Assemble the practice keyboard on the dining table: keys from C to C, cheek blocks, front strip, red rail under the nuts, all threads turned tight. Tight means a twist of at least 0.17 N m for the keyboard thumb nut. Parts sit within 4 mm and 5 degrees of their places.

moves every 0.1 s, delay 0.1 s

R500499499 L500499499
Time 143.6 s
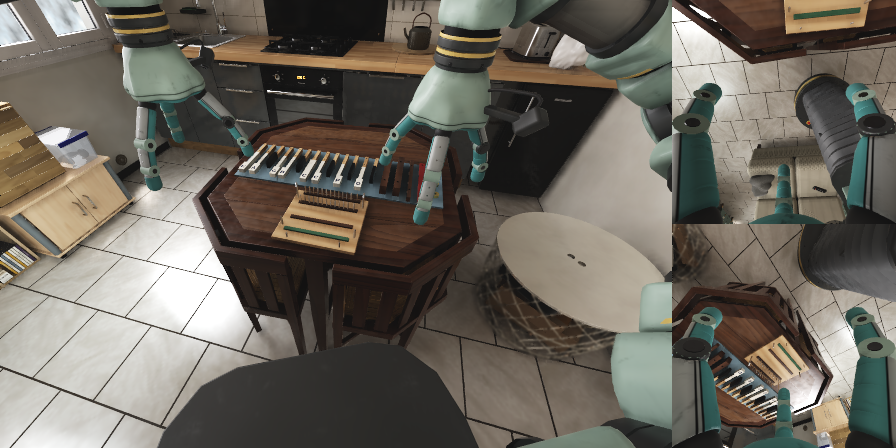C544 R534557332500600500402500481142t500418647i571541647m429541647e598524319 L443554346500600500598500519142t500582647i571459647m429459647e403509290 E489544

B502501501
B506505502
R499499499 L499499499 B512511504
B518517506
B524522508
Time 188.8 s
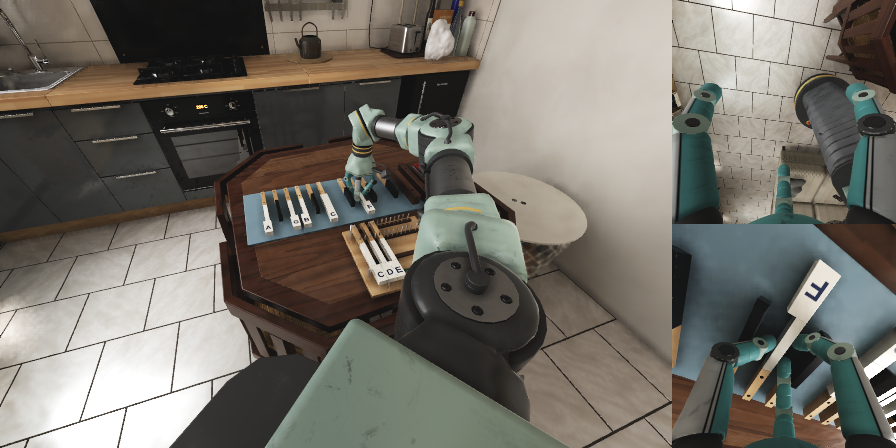C543 R518631427499600500405500468021t500482647i516509647m483509646e552557365 L378554270500600500555500583142t500582647i571459647m429459647e389510201 E444543

Rt500500499i496497500m504498500
Ri495497500m499500500
Rt500500499i495496499
Rt500503499i498498498m502498499
Rt500507497i495496496m508495497
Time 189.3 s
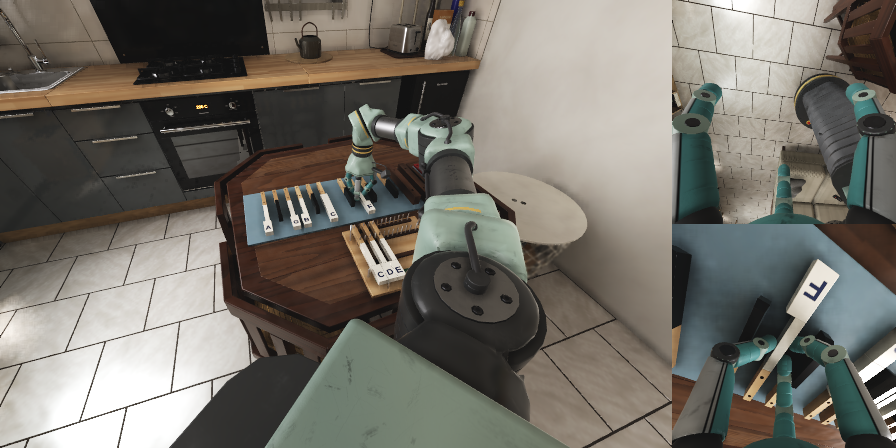C543 R518631427499600500405500468017t500482647i511508647m485509647e552557365 L378554270500600500555500583142t500582647i571459647m429459647e389510201 E444543

Rt500511495i491494494m512493494
Rt500512495i490492494m511493494
Rt500510496i491492494m509493495
hold
Ri493493495m506494496
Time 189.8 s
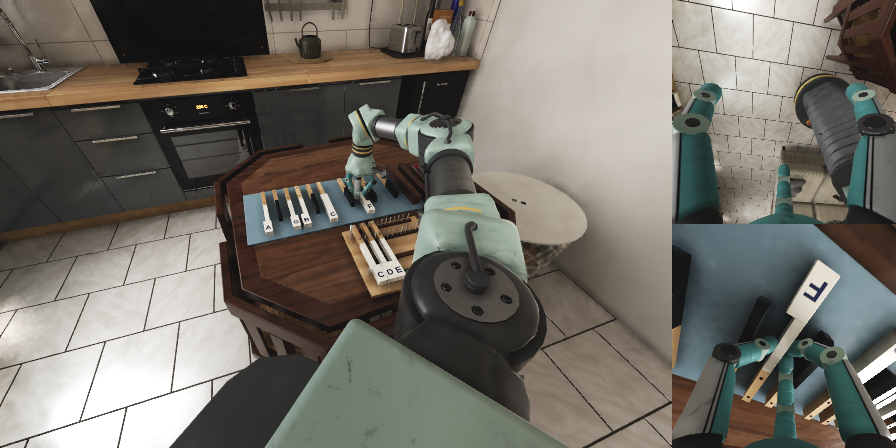C543 R518631427499600500405500468008t500483646i507507645m493507644e552557365 L378554270500600500555500583142t500582647i571459647m429459647e389510201 E444543

hold
hold
R500496498
R500492498
R501486497
R502479495
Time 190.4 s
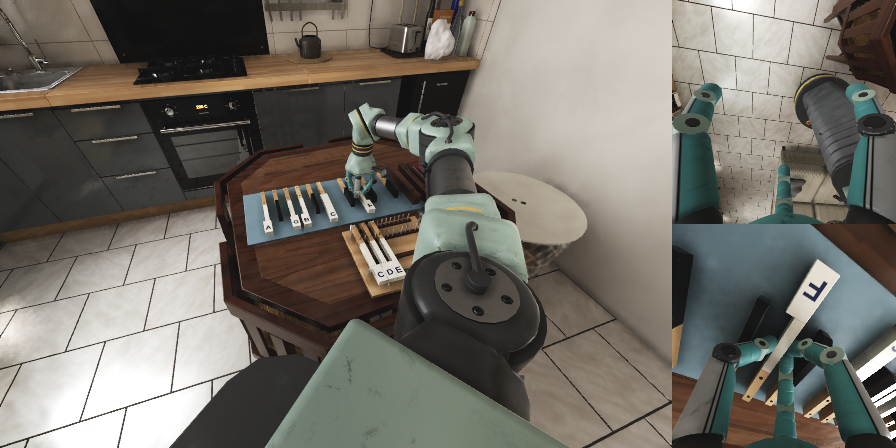C543 R518630427499600500405500468008t500483647i507507644m493507644e552557365 L378554270500600500555500583142t500582647i571459647m429459647e389510201 E444543

R504470486500500499500
R506464475
R511469459500501498500
R515480447501500498500
R517491439501500498500
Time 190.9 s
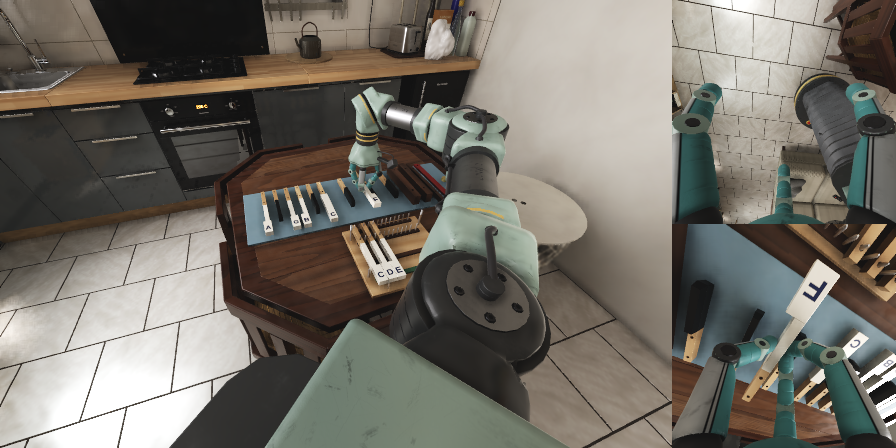C543 R521617417501600501405501469008t500483647i507507644m493507644e562554362 L378554270500600500555500583142t500582647i571459647m429459647e389510201 E444543

R517497437501500498500
R516499437500500498500
R517500437500500498500
R517499437500500498500e532507473
R517499437500500498500e530507473
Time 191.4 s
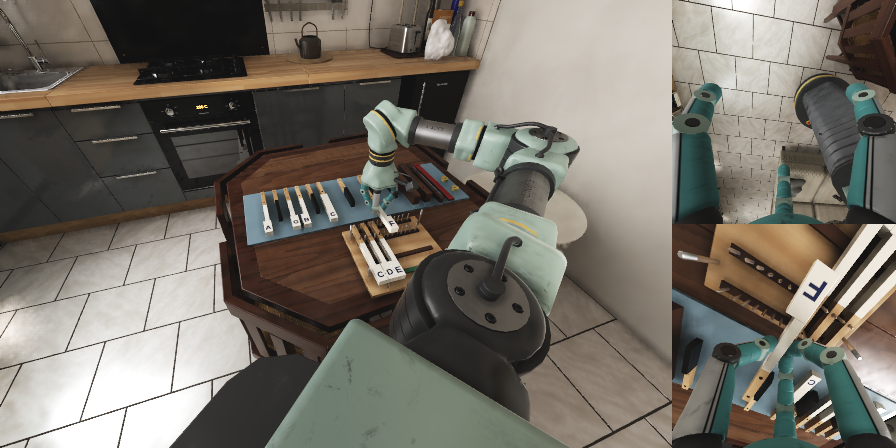C543 R529617389504600503405505469008t500483647i507507644m493507644e584556349 L378554270500600500555500583142t500582647i571459647m429459647e389510202 E444543

R515499441500500498500e524506476
R514500448499500498500e521504478
R510503463
R506506478499500499500
R502507491
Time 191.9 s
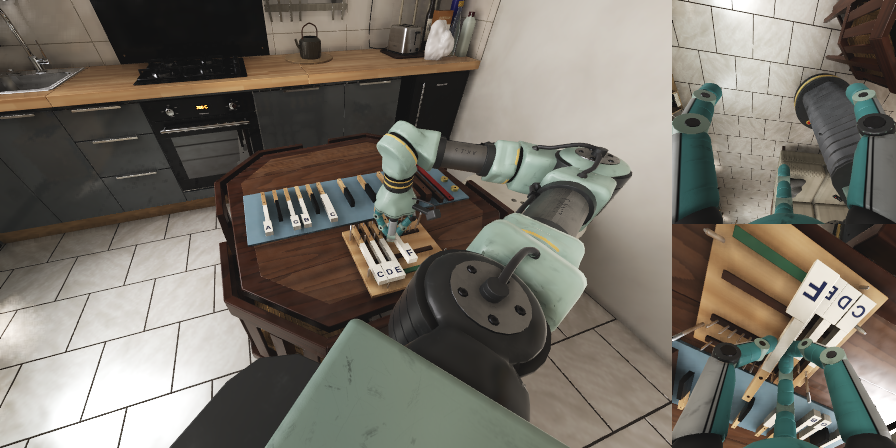C543 R535618367507600503405508469008t500483647i507507644m493507644e596559338 L378554270500600500555500583142t500582647i571459647m429459647e389510202 E444543

R501505497
R500502499
hold
hold
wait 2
R500500498
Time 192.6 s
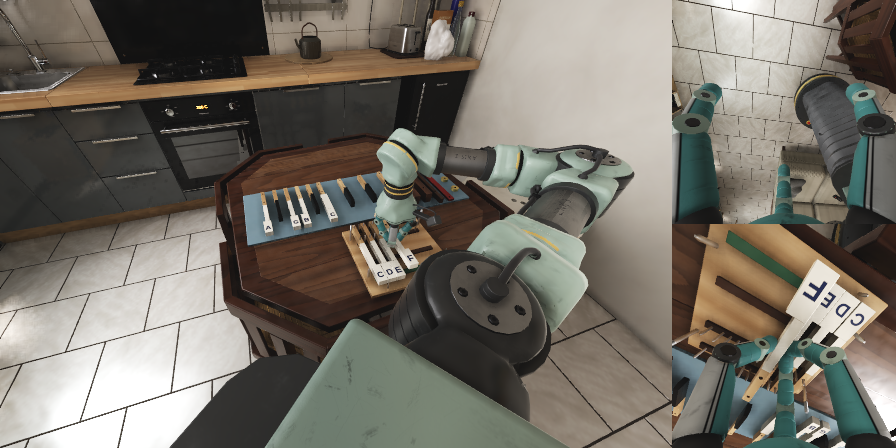C543 R536620365508600503405508469008t500483647i507507644m493507644e597559337 L378554270500600500555500583142t500582647i571459647m429459647e389510202 E444543

R500502498501500499500
R500504498
R500505499
R501505499
R501505499
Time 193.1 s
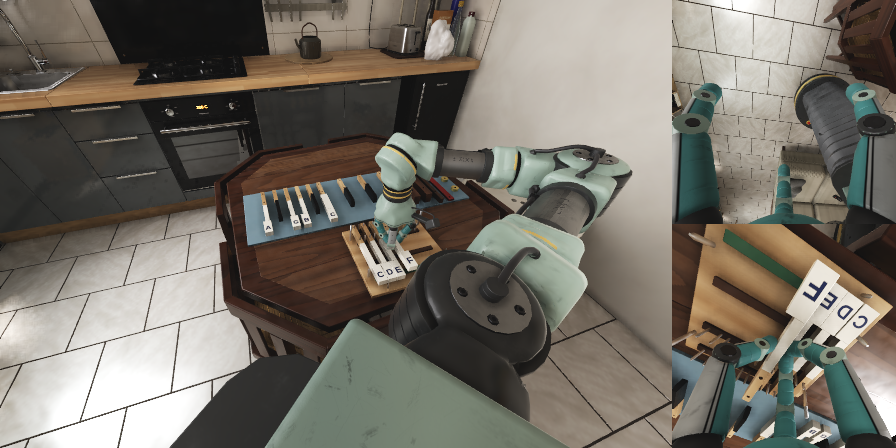C543 R536622365509600504405509469008t500483647i507507644m493507644e596559337 L378554270500600500555500583142t500582647i571459647m429459647e389510202 E444543

R501506499
R500506498
R500504499
R500502498t500508496i495495496m504495497
Rt500503499i498498499m501498499
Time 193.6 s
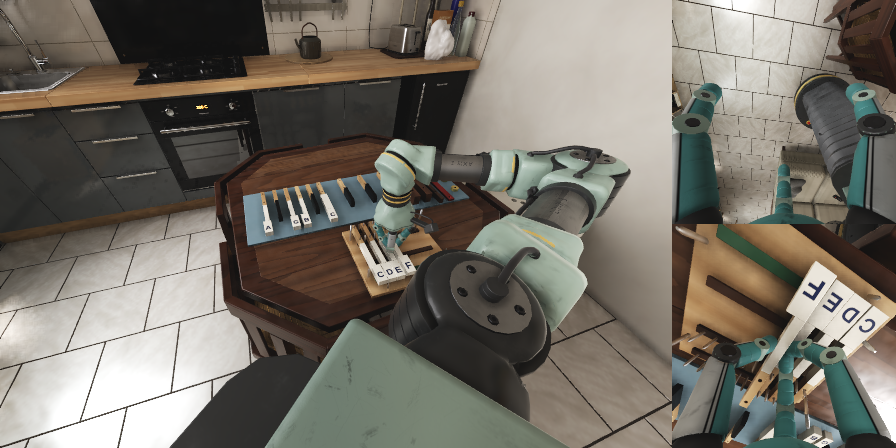C543 R536625365508600504405509469008t500483647i506507644m493507644e596559337 L378554270500600500555500583142t500582647i571459647m429459647e389510202 E444543

R499500498t500499500i501500500m499500500
Rt500498500i502501500m498501500
Rt500497499i504502500m497502500
Rt500497500i505503501m496503501
Rt500497500m496503501
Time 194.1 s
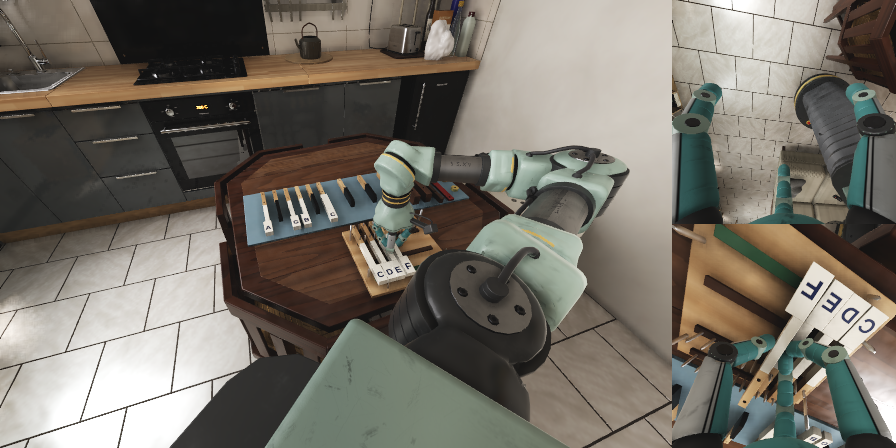C543 R536625365508600504405509469012t500479647i508507643m491507643e596559338 L378554270500600500555500583142t500582647i571459647m429459647e389510202 E444543

Rt500500499i504503502
Rt500501500i504503502m496503501
R500498499i505503502
hold
R500498499i505503502m498502501
Rm500500501
Rm501499500
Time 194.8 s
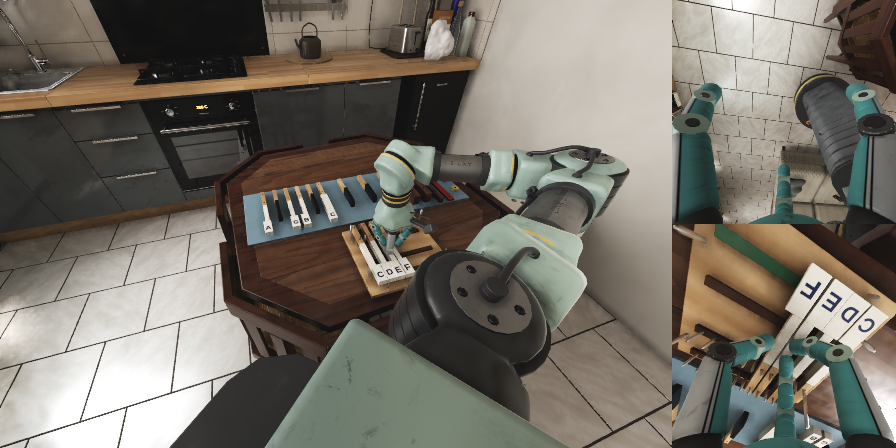C543 R535625365508600504405509469019t500479647i512510644m487511644e596559338 L378554270500600500555500583142t500582647i571459647m429459647e389510202 E444543

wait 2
R500491499i502501502
R497482500i501501502
R489471505i502501501m498500501
R478466512500500501500i502500500m496501502
R464472521i503499500m495501502
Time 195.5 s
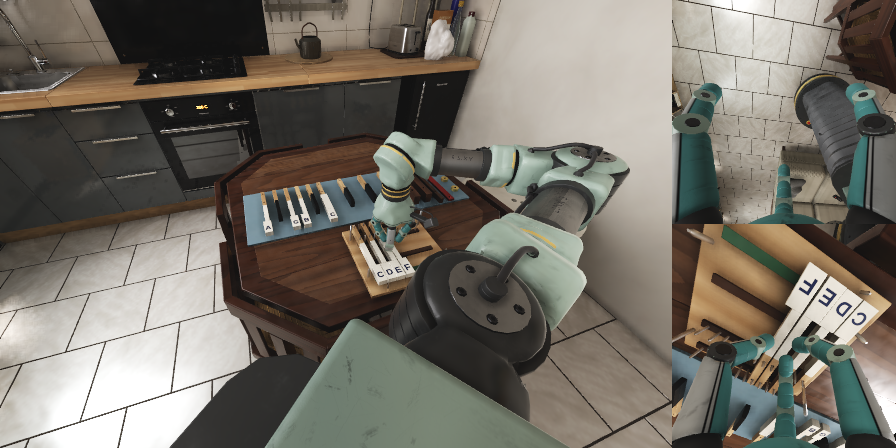C543 R534620366508600504405509469021t500479647i514511646m488510644e595558339 L378554270500600500555500583142t500582647i571459647m429459647e389510202 E444543

R454483528499500502500i503499500
R447493531m497500501
R446497533499500502500
R446498532500500502500
R446498532500500502500
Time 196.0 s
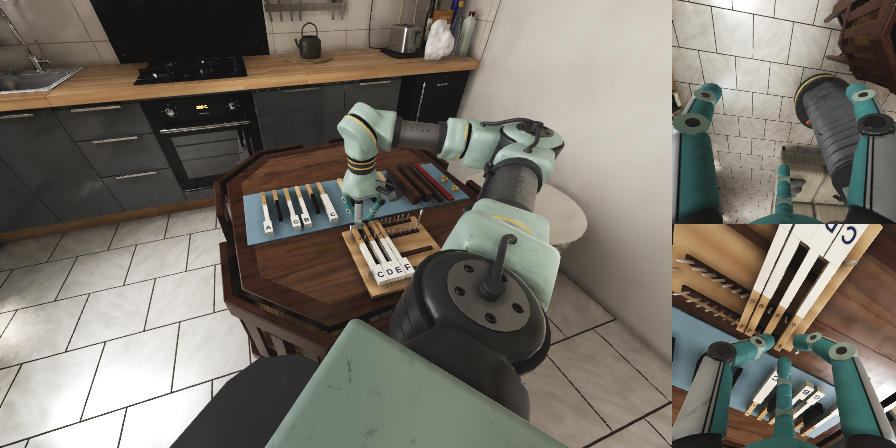C543 R514613378506600502405507469025t500479647i518510646m483510647e577555354 L378555270500600500555500583142t500582647i571459647m429459647e389510202 E444543

R446498531500500502500i501500500
R445498532500500502500e443493522 Le500502503
R446498532500500503500
R446497532
R446498532500500502500
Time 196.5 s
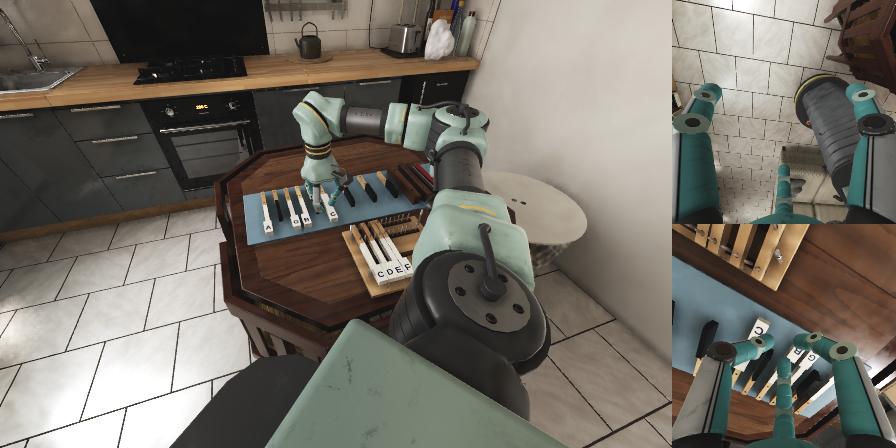C543 R489612393503600501405503469026t500478647i518510646m482510647e552552365 L378554270500600500555500583142t500582647i571459647m429459647e389510202 E444543

R447501531500500502500
R454509527500500502500
R465518520
R479523512
R491521505501500501500
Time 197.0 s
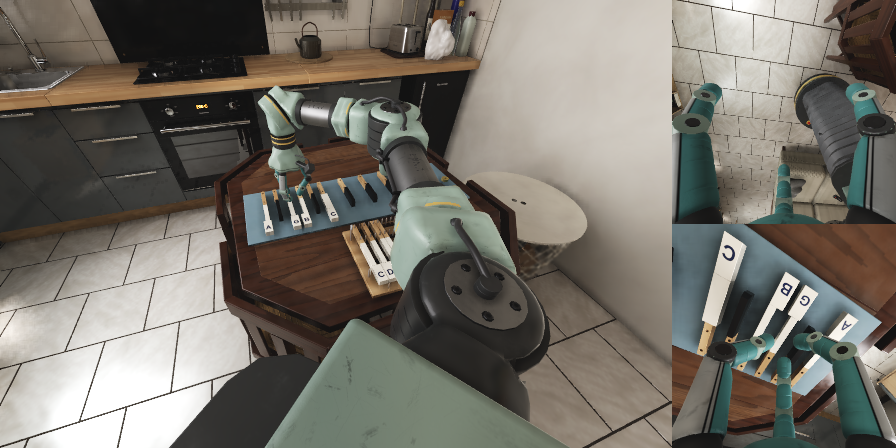C543 R466616406501600499405501469026t500479647i518510646m482510647e526552368 L378554270500600500555500583142t500582647i571459647m429459647e390510201 E444543

R498514501
R501506499
hold
R500499498
hold
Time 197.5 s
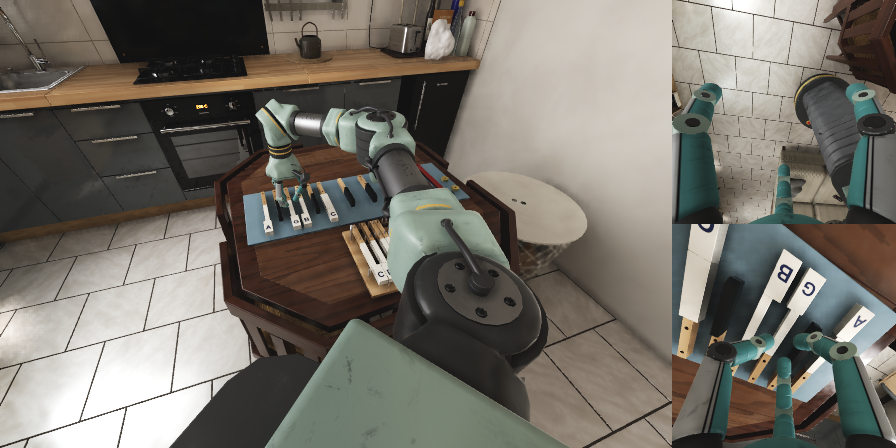C543 R464622408500600500405500469026t500479647i518510646m482510647e522556368 L378554270500600500555500583142t500582647i571459647m429459647e389510201 E444543

hold
hold
R501502499
R501507500
R501513500
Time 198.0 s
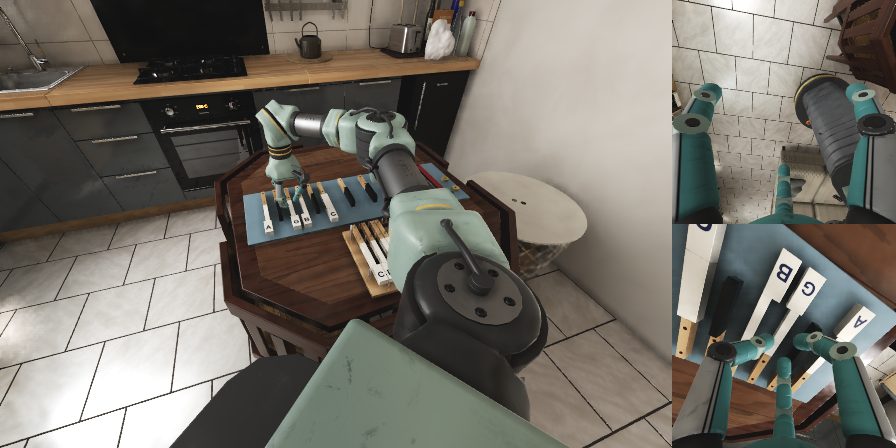C543 R464623408500600500405500469026t500479647i518510646m482510647e522556368 L378554270500600500555500583142t500582647i571459647m429459647e389510201 E444543

R500517500
R500516499
R500513499
R501506498
hold
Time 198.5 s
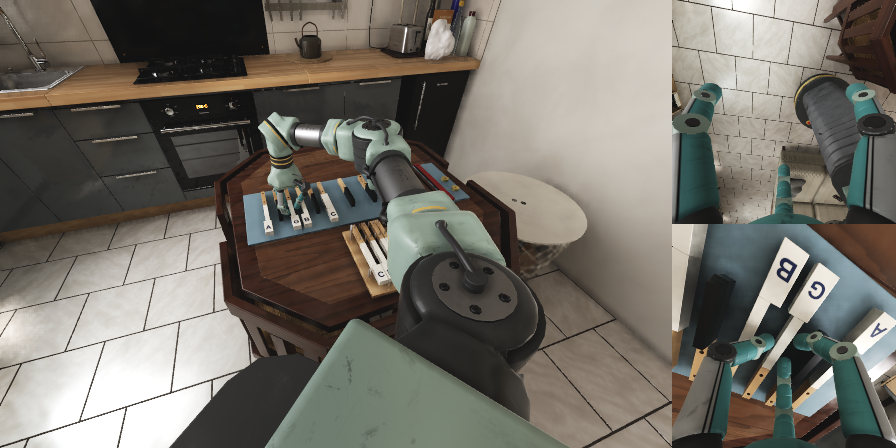C543 R464630408500600500405500469026t500479647i518510646m482510647e521560368 L378554270500600500555500583142t500582647i571459647m429459647e389510201 E444543

hold
Rt500505500i497499500m504498500
R500498499t500506500i496498500
Rt500506500m505497500
Rt500501499i496498500m505497499
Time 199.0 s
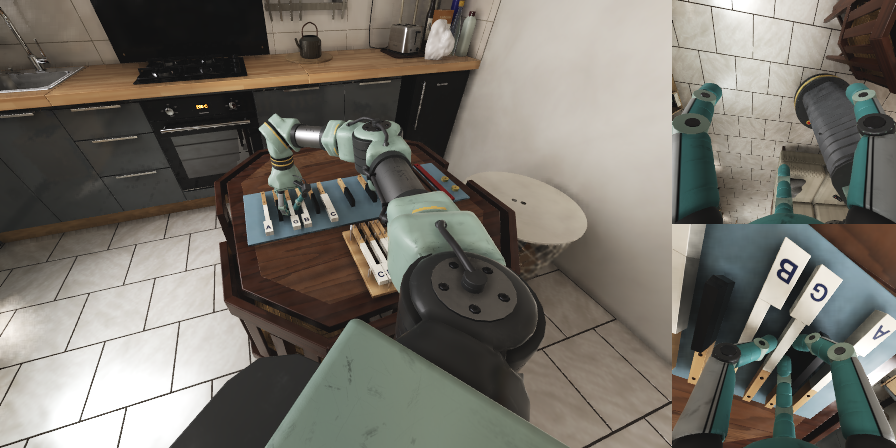C543 R464631409500600500405500469020t500483647i516509646m485509647e521560368 L378554270500600500555500583142t500582647i571459647m429459647e389510201 E444543

Ri496497500m500499499
Ri496497500
Ri495497500m498500500
Rt500501500i495497500
Ri498498499m501499500
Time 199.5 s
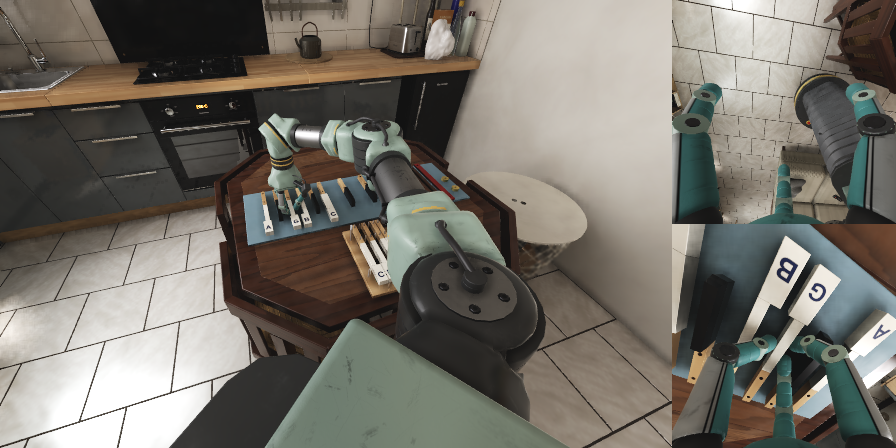C543 R464631409500600500405500469017t500482647i512508647m486508646e521560368 L378554270500600500555500583142t500582647i571459647m429459647e389510201 E444543

Rt500506497i495496496m506497497
Rt500510496i491493494m510494495
Rt500511495i490492493m510493494
Ri490492493m508494495
hold
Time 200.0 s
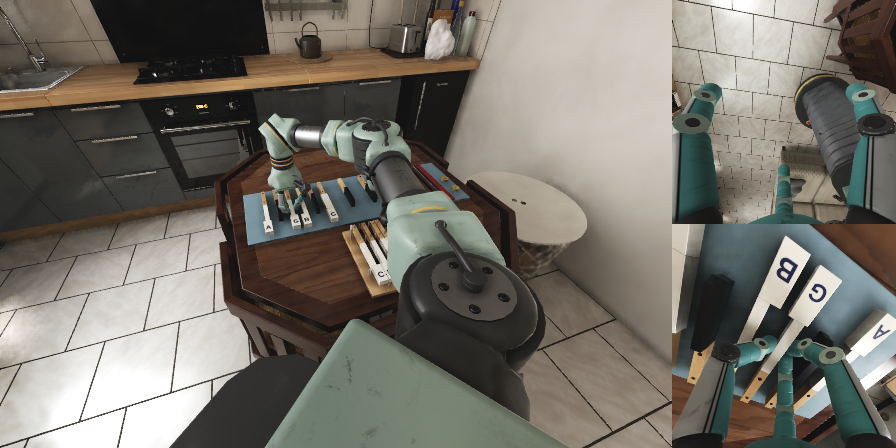C543 R464631408500600500405500469008t500483646i506507645m492507644e521560368 L378554270500600500555500583142t500582647i571459647m429459647e389510201 E444543

Ri493493495
Rm505495497
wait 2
R500496498
R500492498i494492496m505494497
R501486498
R503480498
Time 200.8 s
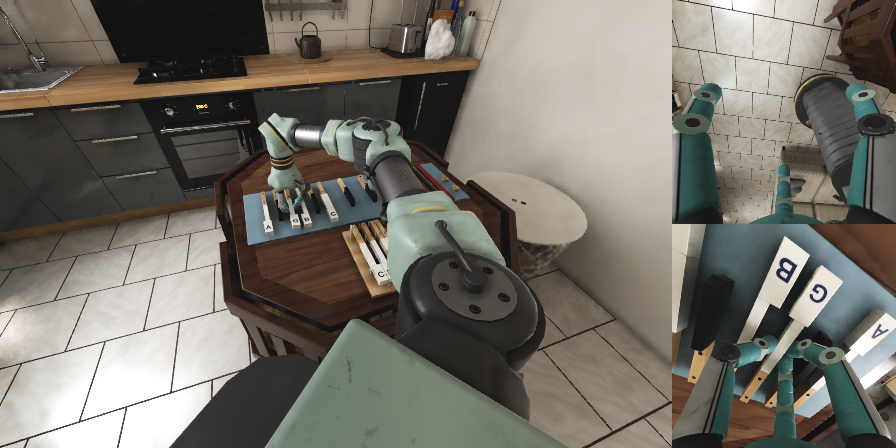C543 R464630408500600500405500469008t500483646i506507644m492507644e521560368 L378554270500600500555500583142t500582647i571459647m429459647e389510201 E444543

R508468495
R516458490
R529458483
R541466477500500499500
R550480473500499498500
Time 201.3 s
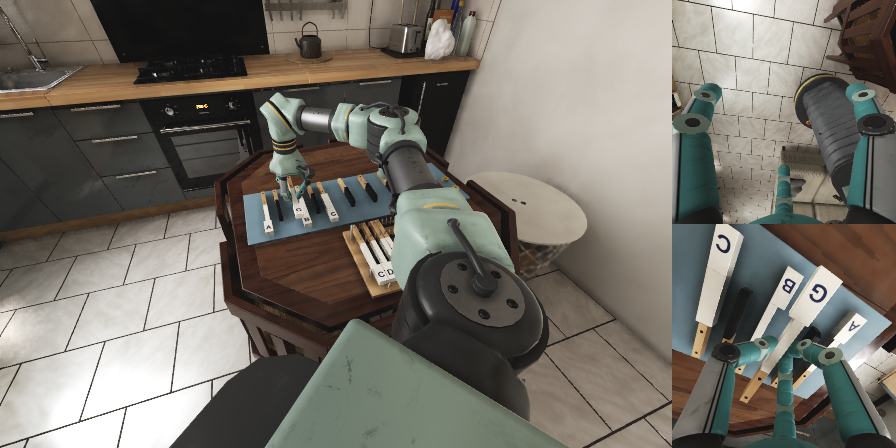C543 R469616406500600500405500469008t500483646i506507645m492506644e530553368 L378554270500600500555500583142t500582647i571459647m429459647e390510201 E444543

R553490471500499498500t500511495i495491495
R554497470500500498500
R554499469500500498500
R554499470500500498500
R554498470500500498500
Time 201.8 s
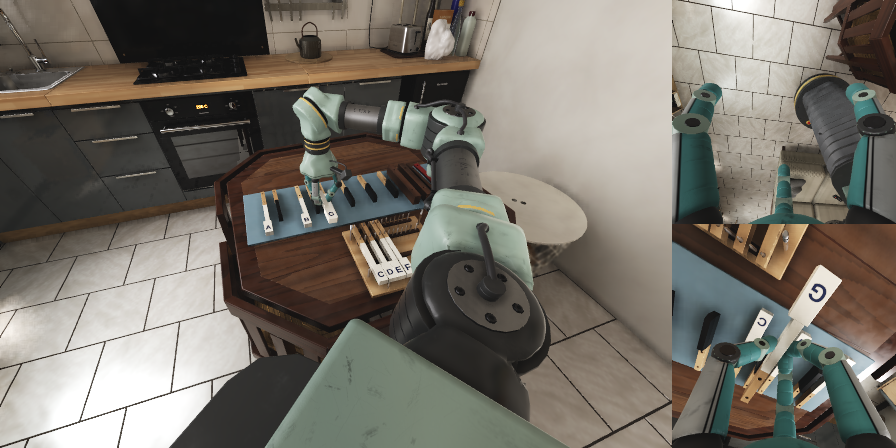C543 R492612394502600501405503468008t500483646i506506645m492506644e556552364 L378554270500600500555500583142t500582647i571459647m429459647e389510201 E444543

R554498470500500498500
R554498469500499497500
R554499470
R554499470500500498500e545509468 Le500501502
R554499470500500498500e544510464
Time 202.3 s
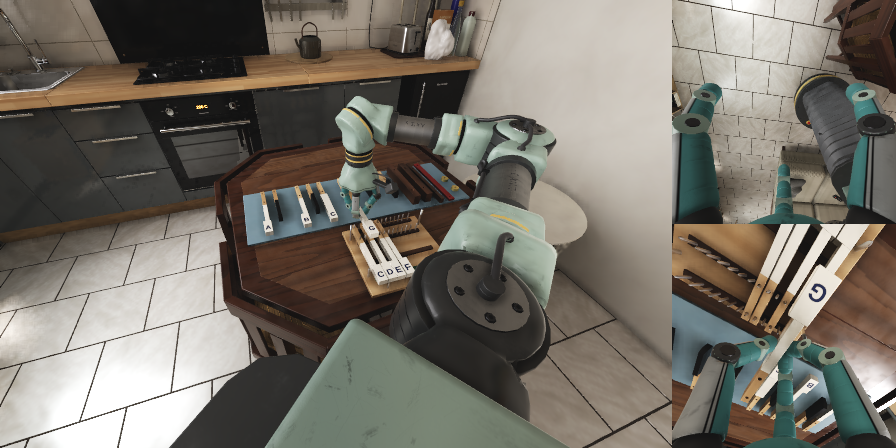C543 R517612381506600502406506467008t500483646i506506645m492506644e579555353 L378554270500600500555500583142t500582647i571459647m429459647e389510202 E444543

R553500470500500498500e541509462
R546506474e535505464
R537513479500500498500e525506471
R523517487i496491495m504493496
R511518493
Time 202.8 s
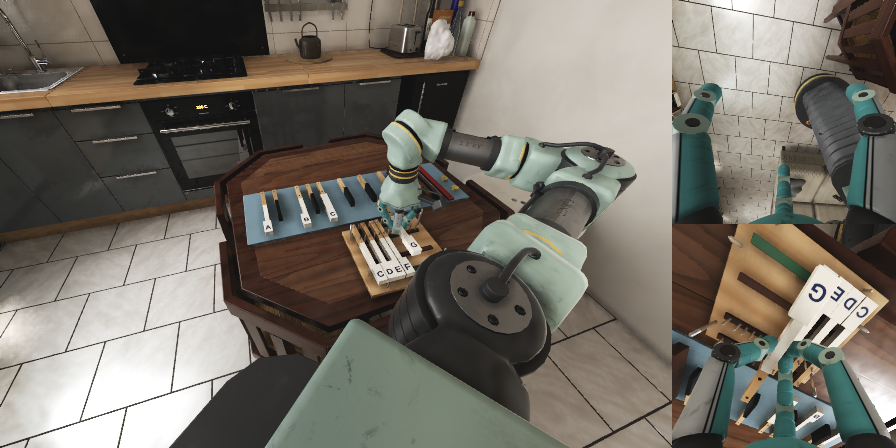C543 R539614369508600502406508468008t500483646i506506645m492506644e597559336 L378554270500600500555500583142t500582647i571459647m429459647e389510202 E444543

R504513498
R501507499
R500502499
hold
hold
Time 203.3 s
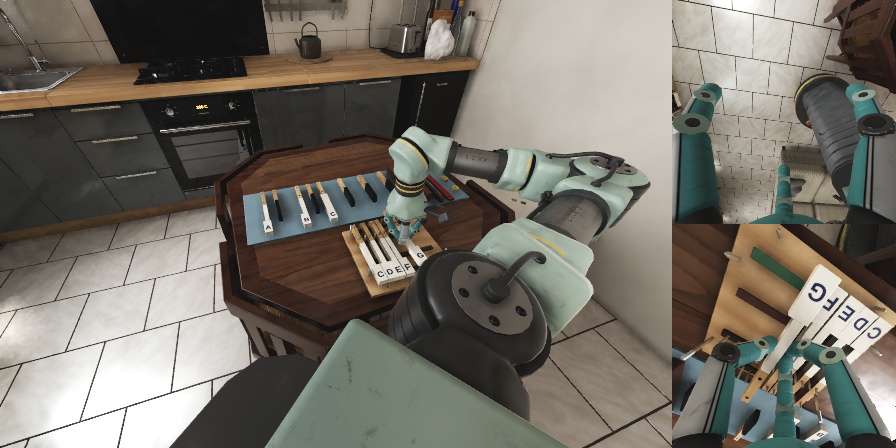C543 R542620368509600502406509467008t500483646i506506644m492506644e600560333 L378554270500600500555500583142t500582647i571459647m429459647e389510202 E444543

hold
Ri496491496m503493497
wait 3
R500500498501501501500
R500502498
R500504498
R501505498
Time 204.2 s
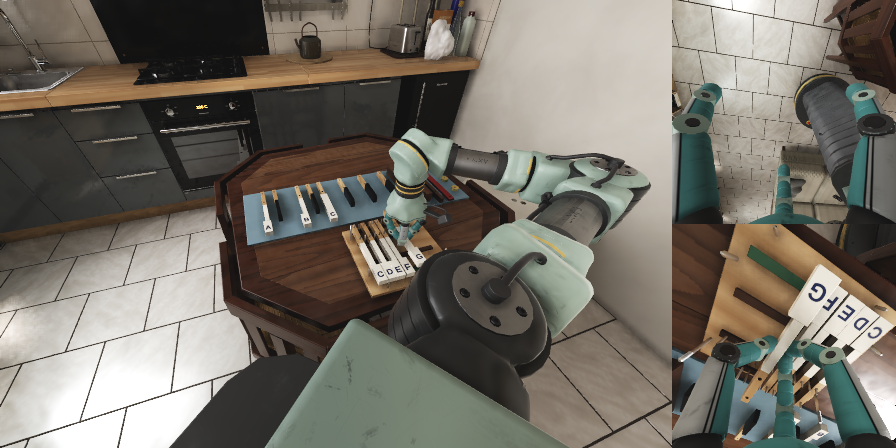C543 R542621367508600503406508468008t500483646i506506644m492506644e600560333 L378554270500600500555500583142t500582647i571459647m429459647e389510202 E444543

R501505499i497491497
R501506499
R500506499t500510496i492493495m506495497
R500505499
R500502499i493493495
